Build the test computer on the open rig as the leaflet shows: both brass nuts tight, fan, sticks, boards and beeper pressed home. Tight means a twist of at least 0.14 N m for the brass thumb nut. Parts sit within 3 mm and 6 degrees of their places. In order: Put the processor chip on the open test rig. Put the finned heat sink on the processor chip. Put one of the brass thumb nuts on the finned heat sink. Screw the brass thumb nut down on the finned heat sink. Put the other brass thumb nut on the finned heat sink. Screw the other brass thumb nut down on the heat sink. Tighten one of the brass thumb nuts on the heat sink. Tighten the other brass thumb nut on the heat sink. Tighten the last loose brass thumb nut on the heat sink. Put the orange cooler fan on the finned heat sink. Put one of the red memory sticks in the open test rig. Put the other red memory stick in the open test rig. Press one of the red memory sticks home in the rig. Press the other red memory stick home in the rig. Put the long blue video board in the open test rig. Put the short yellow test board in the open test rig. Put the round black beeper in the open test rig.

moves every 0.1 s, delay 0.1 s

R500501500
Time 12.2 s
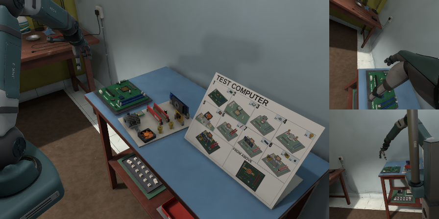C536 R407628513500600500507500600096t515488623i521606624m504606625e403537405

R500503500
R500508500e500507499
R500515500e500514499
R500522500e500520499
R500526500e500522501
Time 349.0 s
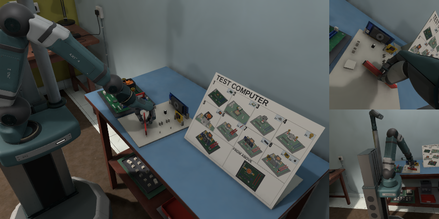C536 R478673463499600506599500510003t515538625i521557625m504556625e388560442

R499502496516521499500
R499502497516520498500
R498502497516519497500t501504499
R497503497515517495500
R498503497515516494500
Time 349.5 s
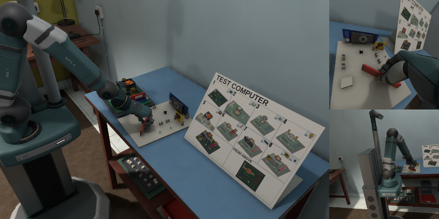C536 R477673463510594534596500472004t514538625i521557625m504556626e387559441

R498503498515514494500
R497503498514513493500
R497503498514512492500
R498503498514511492500t501503499
R498504499513509492500
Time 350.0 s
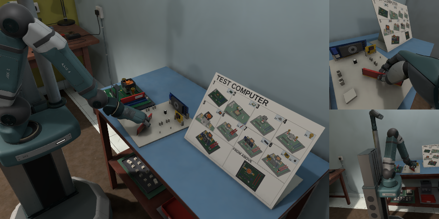C536 R477673462532579553586500449004t515538625i521557625m504556626e388560440

R498503499508505495500
hold
hold
hold
R500500500500500500500t500507498i500496498
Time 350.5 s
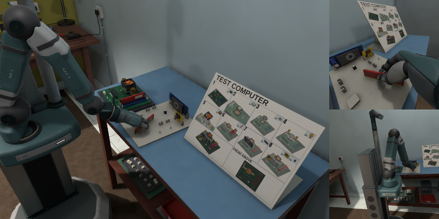C536 R477674462542569559581500442004t515538625i521557625m504556626e392561441

R500499500t500511497i500494498m501497498
R500492500m501496498
R500484500i499494498
R500472500
R500463500
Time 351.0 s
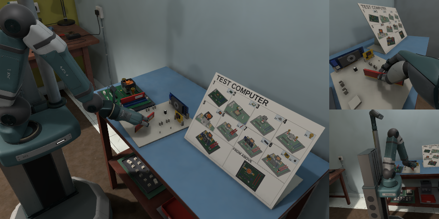C536 R477670462542569559581500442002t515539625i521557625m505556625e388559440

R500459500
R500461500
R500476500
R499492500
hold
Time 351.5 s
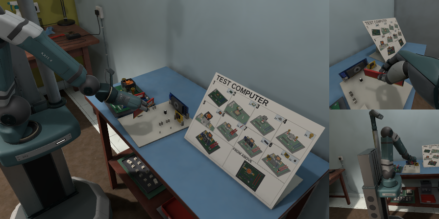C536 R477651462542570559581500442002t515539625i521557625m505556625e369555438

hold
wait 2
R501501500
R501502500
hold
hold
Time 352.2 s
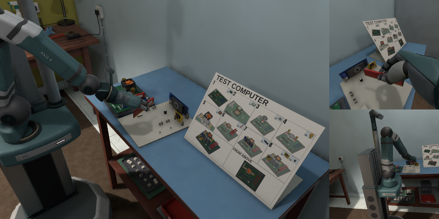C536 R477651462542570559581500442002t515539625i521557625m505556625e369555438

hold
B498500501
B493500500
B486500500
R499500501 B478500499
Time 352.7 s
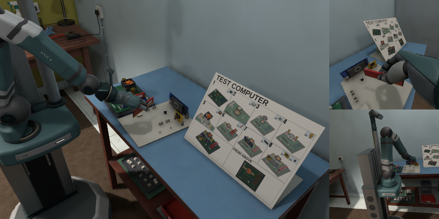C536 R476652464542570559581500442002t515539625i521557625m505556625e368555438

B471500499
B464500499
B458500499
B451500499
B446500498
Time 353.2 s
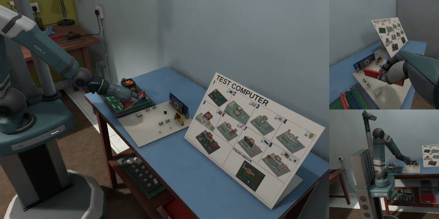C536 R463651480542569559581500442002t515539625i521557625m505556625e355555456

B441500498
R500501500 B437500498
B433500498
B430500498
B428500498
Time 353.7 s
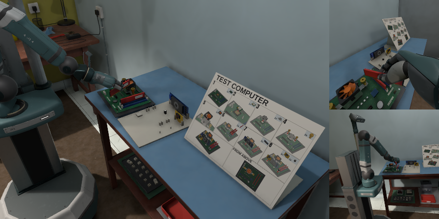C536 R444651503542569558581500441002t515539625i521557625m505556625e338555476

B427500498
B426500498
B426500498
B427500498
B430500498
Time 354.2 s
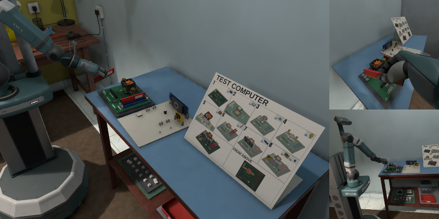C536 R421651534543569558580500441002t515539625i521557625m505556625e315555507

B433500498
B436500499
B440500499
B445500499
B450500498
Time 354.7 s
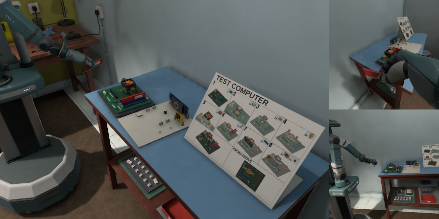C536 R400651560543570558580500440002t515539625i521557625m505556625e293555535

B455500498
B462500499
B469500499
B477500500
B484500500
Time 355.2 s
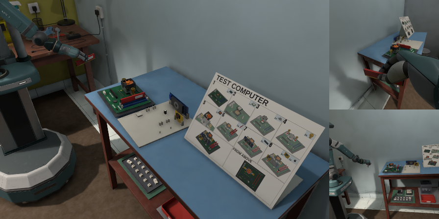C536 R387651576543570557580500440002t515539625i521557625m505556625e280555553

B491500500
hold
hold
hold
hold
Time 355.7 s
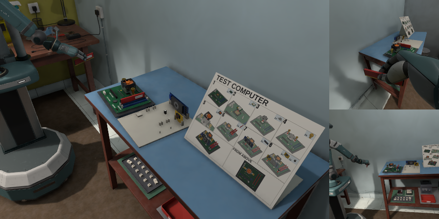C536 R386651579543569557580500440002t515539625i521557625m505556625e277555557

R517502483500504500500
R534503466499508500500
R542504458499509500500
R542504457499509499500
R542503456499509499500
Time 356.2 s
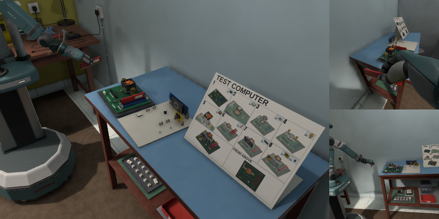C536 R399652566549570552573500432002t515539625i521557625m505556625e286557556

R543504455499508499500
R542504455499508499500
R542503454499507499500
R542503454498507499500
R542503454498506499500
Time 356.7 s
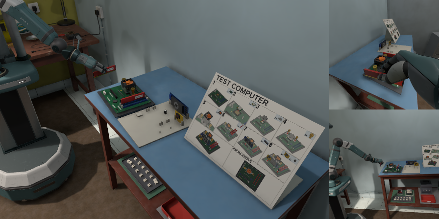C536 R422653544556570544563498423002t515539625i521557625m505556625e304563551

R541504454499506500500
R541504455499506500500
R542503455499505499500
R542503455498505499500
R542504455499504499500
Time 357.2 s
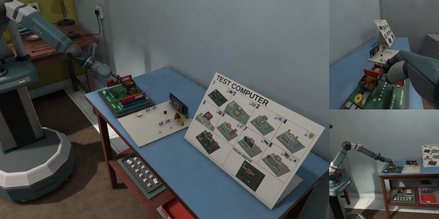C536 R445655521560571537556496417002t515539625i521557625m505556625e321574543

R540507457499504499500
R533520464498503499500
R524532473
R513526485499501499500
hold
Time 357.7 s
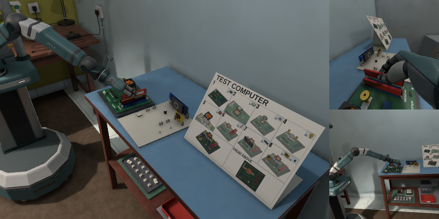C536 R462664503562572532552494415002t515539625i521557625m505556625e336592534

hold
hold
hold
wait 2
R499501499
hold
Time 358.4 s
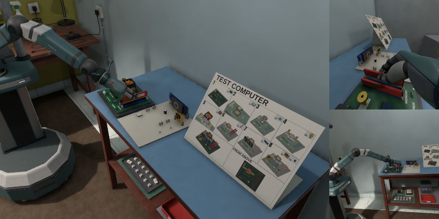C536 R462665502563571532551493414002t515539625i521557625m505556625e337595534

R500500499
hold
hold
R499503500499499499500
R499504500498499498500
R499505500498499499500
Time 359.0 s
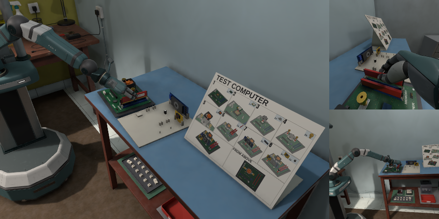C536 R462665502563571531551492415002t515539625i521557625m505556625e337595533

R500504500
R500504499500500500500
R499503499
R499503500
R500503500
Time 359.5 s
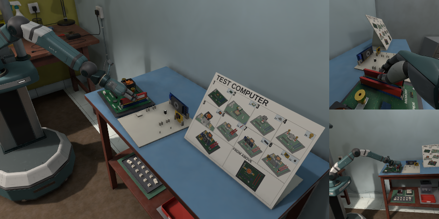C536 R462667502563571531552491415002t515539625i521557625m505556625e337595533

R500504500
R500504500
hold
hold
R499501499
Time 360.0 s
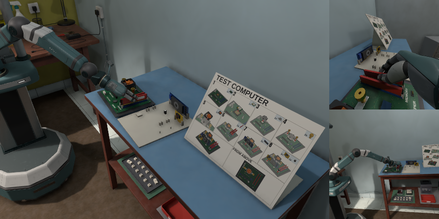C536 R462668502563571531552490415002t515539625i521557625m505556625e337596533

hold
Rt499509497
R500501500
R500501500500500499500
R500502500
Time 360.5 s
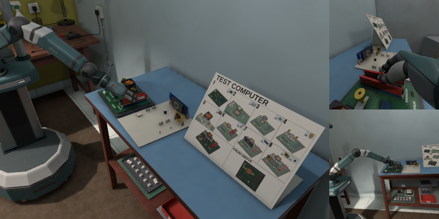C536 R462668502564571531552490415002t515539625i521557625m505556625e338596533

hold
R500503500500500499500
R500503500
R499504500
R499504501
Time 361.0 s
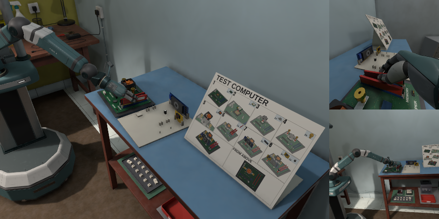C536 R462669502564570530552489415002t515539625i521557625m505555625e338596533

hold
hold
R500503500500500501500
R500503500501500503500
R500503499501500504500
R500503499501500504500
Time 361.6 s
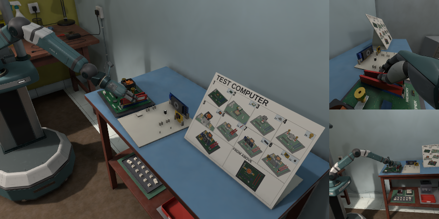C536 R462669502563571531552491415002t515539625i521557625m505556625e338596533

hold
hold
R499501499500500500500
R499499498500500498500
R498498499499500496500
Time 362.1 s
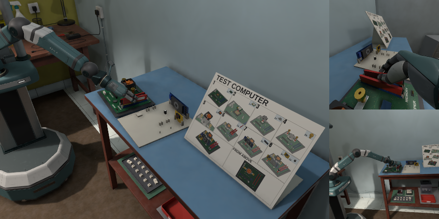C536 R462669502561573531552493415002t515539625i521557625m505556625e338597533

R497498500498500495500
R497498500498500494500
R498499500498500495500
R498499500499500497500
R499500500
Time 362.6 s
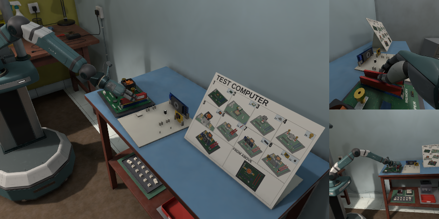C536 R462667502567568529551486415002t515539625i521557625m505556625e337595533

hold
hold
R500501500500500499500
R501501501
hold
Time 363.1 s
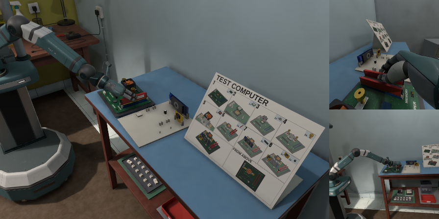C536 R462667502568567529551485415002t515539625i521556625m505556625e337595533

R501501501
R501501501
hold
hold
hold
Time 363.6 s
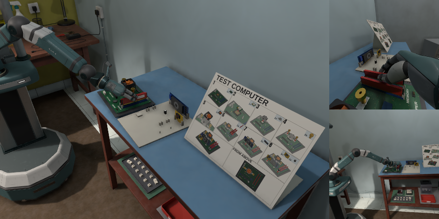C536 R462667502568567529551485415002t515539625i521556625m505556625e337595533

R499502500500500498500
hold
R499503500499500498500
hold
R500503500500500499500
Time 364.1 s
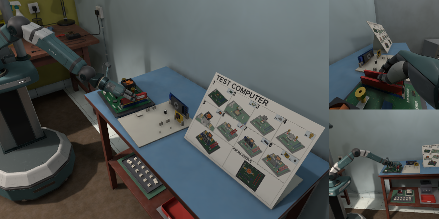C536 R462667503570565529551483415002t515539625i521556625m505555625e337595533

R500503500
R499503499
hold
hold
hold
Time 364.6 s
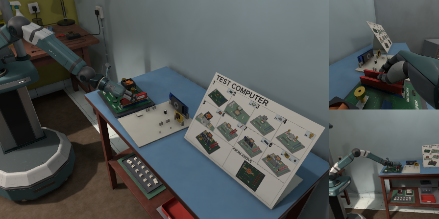C536 R462668502571565529550483415002t516539625i521557625m505555625e337596533

R500503500
hold
R500504500
R500505499500500501500
R500505500
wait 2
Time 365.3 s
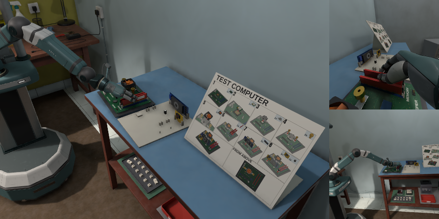C536 R462668502570565529550483415002t516539624i521557625m505555625e337596533

R500503500500500501500
R500503500500500502500
R501503500500500502500
R501503500500500502500
hold
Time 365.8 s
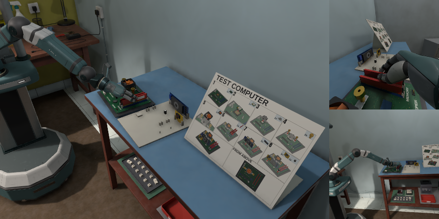C536 R462669502569567529551485415002t516540624i521557625m505556625e338596533

hold
R500502500499500500500
R500503500498499500500
R500503500498499499500
R500504500
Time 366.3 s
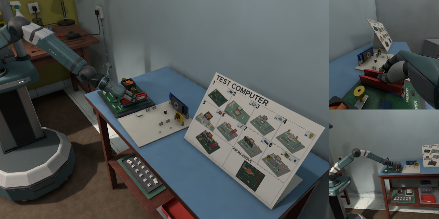C536 R462669502568568529552484416002t516540624i521557625m505556625e338596533

hold
hold
R500503499
R500502499t498506498i500494498m500497498
Rt499502499i500498499m500499499
Rt500499500i500501500m500501500
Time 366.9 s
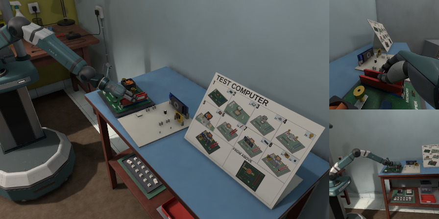C536 R462669502568567528552483416002t516539624i521557625m505556625e338596533

Rt500497500i500503500m500503500
Rt500496500i500504500m500504500
hold
Rt499495500i500501500
R500501501t499494501i500498500
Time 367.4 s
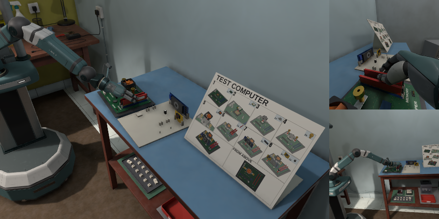C536 R462669502568567528552483416007t517539623i521562625m504560625e338596533

hold
R500497500t499493502
R500491499t499485502i500505500m500506500
R500484499499500500500t499478501i500510500m500510500
R500480499t499479500
R500487499500500500500t499489499
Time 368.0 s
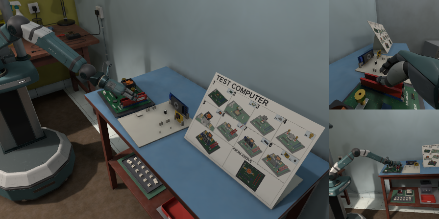C536 R462665502568568528552483416023t515527625i521565625m504565625e337594534

R500495499t500502500
R500500499t500507500
hold
hold
hold
